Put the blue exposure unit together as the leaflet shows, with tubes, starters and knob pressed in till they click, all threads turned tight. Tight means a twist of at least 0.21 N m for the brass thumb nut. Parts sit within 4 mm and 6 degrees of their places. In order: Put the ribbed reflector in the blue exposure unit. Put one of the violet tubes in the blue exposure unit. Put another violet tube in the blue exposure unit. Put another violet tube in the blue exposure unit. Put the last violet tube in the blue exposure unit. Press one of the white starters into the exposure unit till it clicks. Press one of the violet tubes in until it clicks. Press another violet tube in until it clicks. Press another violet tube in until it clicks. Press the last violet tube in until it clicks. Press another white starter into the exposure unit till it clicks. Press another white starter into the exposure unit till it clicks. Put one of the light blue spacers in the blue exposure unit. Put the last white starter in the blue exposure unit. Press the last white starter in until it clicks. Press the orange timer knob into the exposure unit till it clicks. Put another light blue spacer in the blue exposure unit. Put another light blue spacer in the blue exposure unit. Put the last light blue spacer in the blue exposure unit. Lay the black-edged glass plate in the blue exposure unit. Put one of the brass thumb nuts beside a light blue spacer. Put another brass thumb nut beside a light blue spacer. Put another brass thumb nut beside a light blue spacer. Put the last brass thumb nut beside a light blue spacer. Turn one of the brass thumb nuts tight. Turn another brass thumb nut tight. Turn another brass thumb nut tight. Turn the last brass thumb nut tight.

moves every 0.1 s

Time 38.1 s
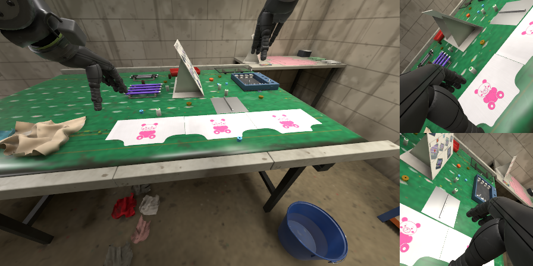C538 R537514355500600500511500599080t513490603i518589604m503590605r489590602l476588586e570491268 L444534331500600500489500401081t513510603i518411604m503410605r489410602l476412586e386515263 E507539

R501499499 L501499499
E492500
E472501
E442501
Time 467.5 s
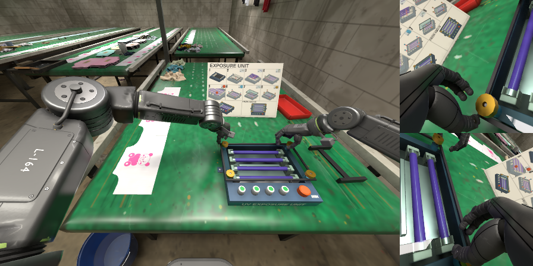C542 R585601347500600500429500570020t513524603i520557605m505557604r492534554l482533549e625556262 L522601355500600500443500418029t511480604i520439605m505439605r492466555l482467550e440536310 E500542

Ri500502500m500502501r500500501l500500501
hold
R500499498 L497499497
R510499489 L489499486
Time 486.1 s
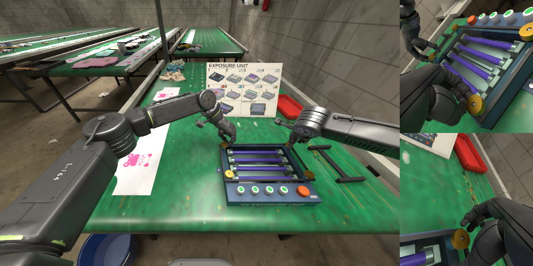C542 R591601348500600500570500572053t507499603i520565605m505564605r491534555l482533548e619544270 L524601349501600500404501527000t504456597i519448605m506454603r491464547l482465542e443558312 E500542

R498498498500466499500t505515502l501500501
R498497498500459499500l501500501
R498497498500456500500 Lt511489496m498510495
R498497499501456500500t501502500l500500501
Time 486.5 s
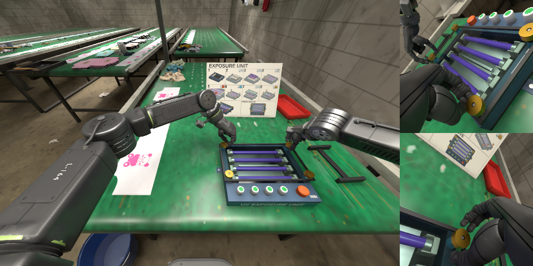C542 R591601348500600499526501596038t512514605i520564605m505564605r492534556l482533549e623548262 L524601349501600500404501527000t504455597i519448605m506452604r491464547l482465542e442558312 E500542

R499498499501456500500 Lt511489495i498517493m498512494
R499498499501456500500 Lt511489495
R499498499501456500500 Lm499513493
R498497499501456500500e499498501
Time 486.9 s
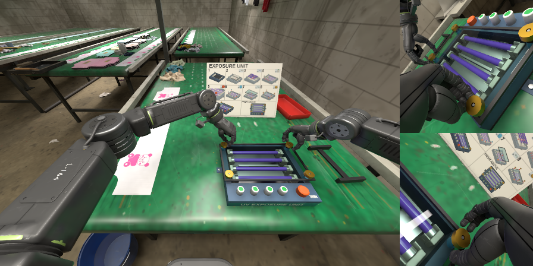C542 R591601348500600499475501597037t512514605i520564605m505564605r492534556l482533550e625550257 L524601349501600500404501527000t503455597i520448606m505452605r491464547l482465542e442558313 E500542

R499498499501456500500
R499498499501456500500
R498498499501463500500
R497497499501477500500
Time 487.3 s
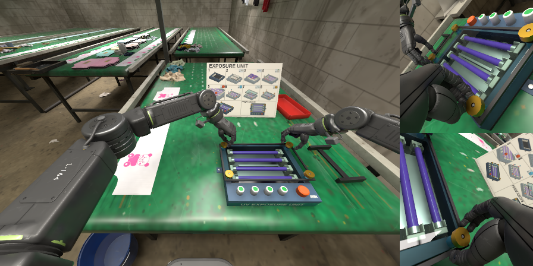C542 R591601348500600500434500575037t512514605i520564605m505564605r492534556l482533550e624549260 L524601349501600500404501527000t503455597i520448606m504452605r491464547l482465542e442558313 E500542

hold
R497498499500497500500
hold
hold
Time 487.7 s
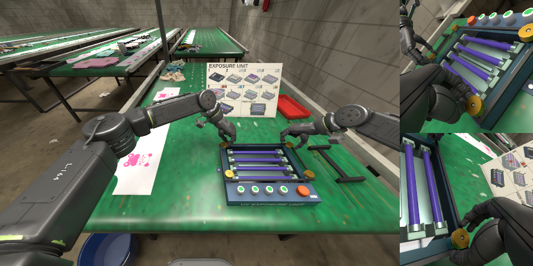C542 R591601348500600500430500571037t512514605i520564605m505564605r492534556l482533550e624549261 L524601349501600500404501527000t503455597i520448606m504452605r491464547l482465542e442558313 E500542

Rt500503500i500497500m500498500
Rt500505500i500495500m500495500
Rt500505500i500494500
R498498498t500505500i500494500m500495500
Rt500505500i500494500m500496500
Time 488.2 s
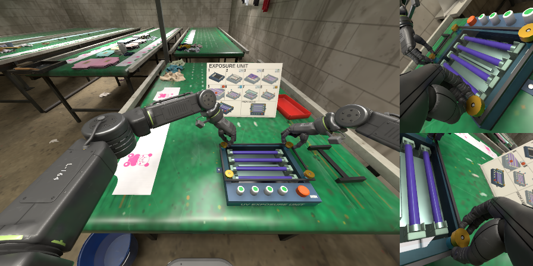C542 R591601348500600500430500571026t513520605i520558606m505559605r492534556l482533550e624549261 L524601349501600500404501527000t503455597i520448606m504452605r491464547l482465542e442558313 E500542

Rt500505500i500494500m500496500
Rt500500499i500498500m500496501
Ri499499499m500495500
Rt500503499i499496499m500500499
Rt501515497i499491498m500496498r500500499l500500499
Rt502524493i499487497m500492496r500500497l501500498
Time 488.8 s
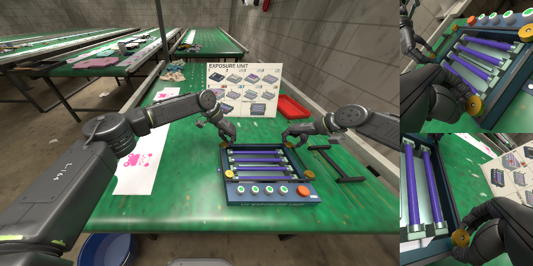C542 R591601348500600500430500571022t513521604i520555606m505556605r492534556l482533550e624549261 L524601349501600500404501527000t503455597i520448606m504452605r491464547l482465542e442558313 E500542

Rm500491496
R498498499500501500500t502522493i498487496m500491496l501500498
R498499499500508500500t502525491i497486495m499489495r500500498l500500498
R498500499500515499500t502527489i497485494m499488495r500500498
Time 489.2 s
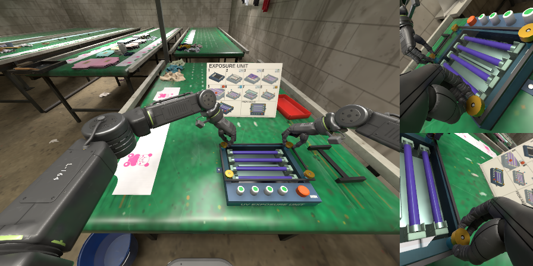C542 R591601348500600500432500573019t513522604i521554606m505555605r492534553l482533547e624549261 L524601349501600500404501527000t503455597i520448606m504452605r491464547l482465542e442558313 E500542

R498499498500521499500t503529488i497484494r500500498l500500498
R499499499500524500500m500487494r500500498
R499499499501525500500r500500498l501501498
R499499499501525500500r500500498
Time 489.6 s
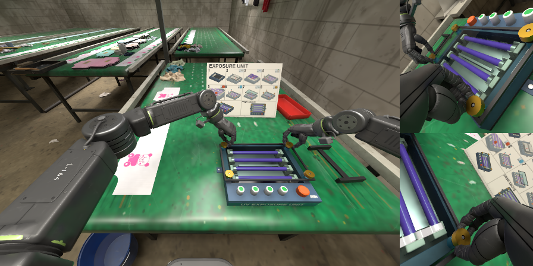C542 R591601348500600500453500588018t509524604i522554605m505555604r492533550l482533545e625550258 L524601349501600500404501527000t503454597i520448606m504452605r491464547l482465542e443558313 E500542

R499499499501523500500
R499499500500520500500t509528488r500501498l500501499
R499499500500516500500t511528488
R500499500500512499500
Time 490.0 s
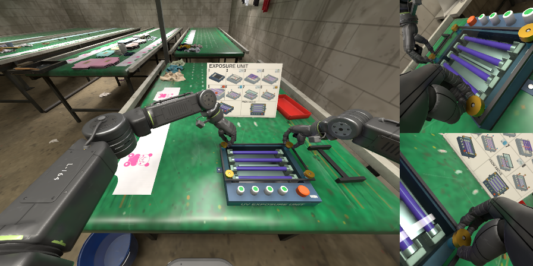C542 R591601348500600500475500597016t506525603i523552605m505555604r492534548l482535544e625550257 L524601349501600500404501527000t503454597i520448606m504452605r491464547l482465542e443558313 E500542

R500499500500509499500t514528488i495485494m499486494r500501499l500500499
R500498500500506499500
R500499499500504500500t516528488
R498498499500503500500t516528488i495483494m500489495r499501499
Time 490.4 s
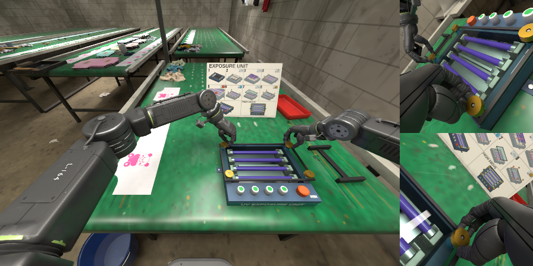C542 R591601348500600500483500599016t507524604i522554605m504553604r492535548l482535543e625550257 L524601349501600500404501527000t503455597i520448606m504452605r491464547l482465542e443558313 E500542

R497498498500503500500
R497498498500504499500
R497499498500506499500
R497499499500507499500
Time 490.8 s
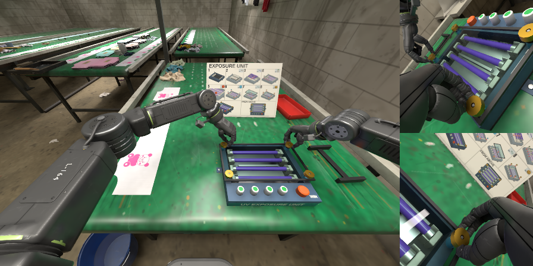C542 R591601348500600500487500599016t508525604i520554606m505553604r491536547l482535543e625550257 L524601349501600500404501527000t503454597i520448606m504452605r491464547l482465542e442558313 E500542

R497499498500508500500t516528488i497482493r500501500e499496502
R497498498500509500500
R497499498500508500500t517529487
R497499498500507500500
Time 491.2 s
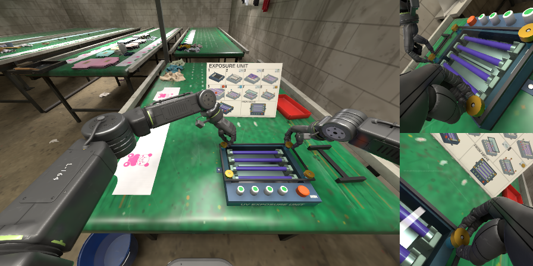C542 R591601348500600500495500600017t508524604i520554606m505553604r491536547l482535543e625549257 L524601349501600500404501527000t503454597i520448606m504452605r491464547l482465542e442558313 E500542

R497499499500506500500
R498498499500500500500 L498499498500500500500
Rt518529487
Lt512488494
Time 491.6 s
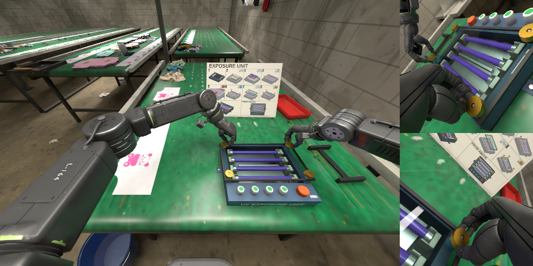C542 R591601348500600500498500600017t508524604i520554606m505553604r491536547l482535543e625549257 L525601349501600500404501527000t503455598i520449605m504452605r491464547l482465542e443558313 E500542

Li498517494
hold
Rt515527489i498483493m499490496
R496498498t508512497i499492498m499496499 L496498499t510494497i497511495m500510495r500500501l500500501
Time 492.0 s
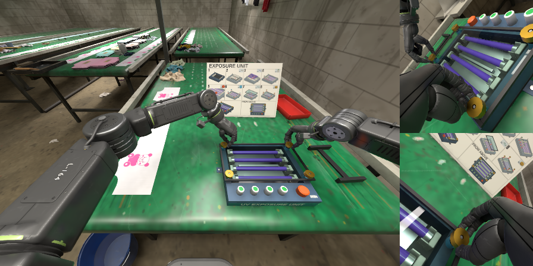C542 R591601348500600500497500600017t508524604i521554606m505553604r491536547l482535543e625549257 L525601349501600500404501527000t504455598i521451606m504451605r491464547l482465542e443558313 E500542

R495497498t500499500i499500500m500501500 L498498499t508510504i499499499m501498499r500501504l501502502
Ri499501500 L500496500t506526506i499489500m501487500r500502506l501502504
Rt501498500i499502500m501501500 L501495500t506531506i500485500m501485500r500501504l501502506
R497498498t501498500i500502500m500501500 L502493500t507535506i500486500
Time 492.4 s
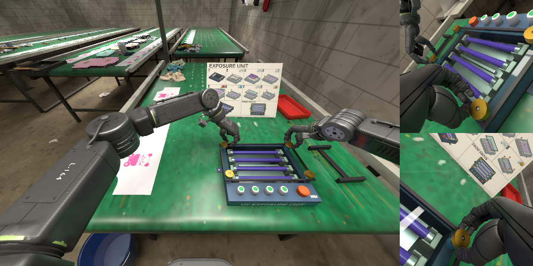C542 R591601348500600500498500600022t507521604i520557606m505556605r491536547l482535543e625549257 L526600349501600500404501528013t506464599i520440605m505439605r491466552l482467547e445557313 E500542

Rt501497500i500504500m500503500 L500492500t510536505i500493500r500500502
Rt503491500i500508499m500510500r500498502l500500502 L499492500t512535503i500498500
Rt504493501m500511500r500499503l500499502 L498491500t511529500l500500501
R500490499i500504499m500508500r500498506l501498505 L498484499t501503500r500500501
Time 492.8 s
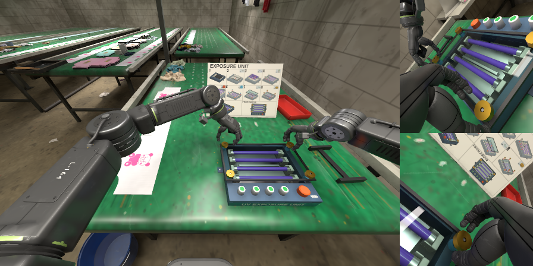C542 R591600348500600500498500600038t510514604i520564605m505566605r491535549l482534544e626549258 L527597350501600500404501528053t518501603i520435605m505436605r491466554l482467550e447556313 E500542

R503476498t503499500i500501500m500501500r500500504l500499503 L496474496t496489501r500500501
R511462493m500498500r500500502 L483467490t495485501
R522455486r500500502l500500501 L468465482e462482497
R536457478l500500501 L453469476t499495500e446483493
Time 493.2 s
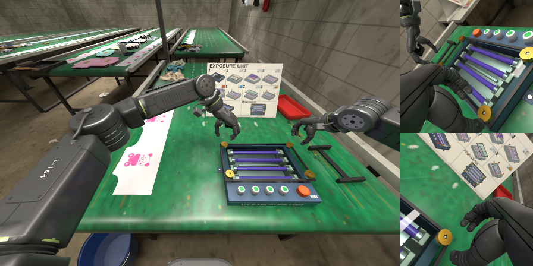C542 R596589346500600500498500600037t513514604i520564605m505565605r491534553l482533547e626549254 L521586346501600501404501527039t513487604i520436605m505436605r492466555l482467550e441552313 E500542

R547464472 L445473471t499498500
R548474472r500500502l500500501 L448478472
R543481475l501500501 L456483476
R530488483l501500501 L470489484
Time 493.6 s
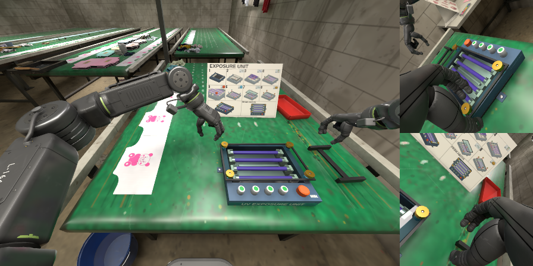C542 R610580338499600501498499600037t513514604i520564605m505565605r491534555l482533549e629554244 L506580338501600501404501527038t513486604i520436605m505436605r492466555l482467550e422548309 E500542

Rl501500501
R505497496l500500501
hold
hold
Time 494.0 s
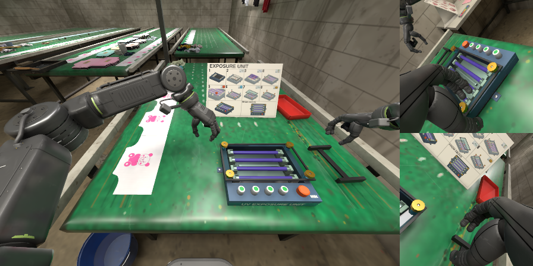C542 R614579336500600500498500600037t513514604i520564605m505565605r491534555l482533550e629555242 L502579336501600500404501527038t513486604i520436605m505436605r492466555l482467550e418548307 E500542

hold
hold
L499499499
hold
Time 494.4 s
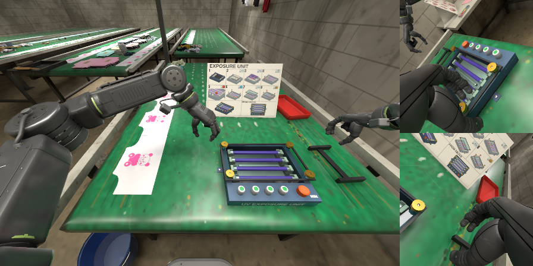C542 R614579336500600500498500600037t513514604i520564605m505565605r491534555l482533550e629555242 L502579336501600500404501527038t513486604i520436605m505436605r492466555l482467550e418548307 E500542

hold
hold
hold
hold
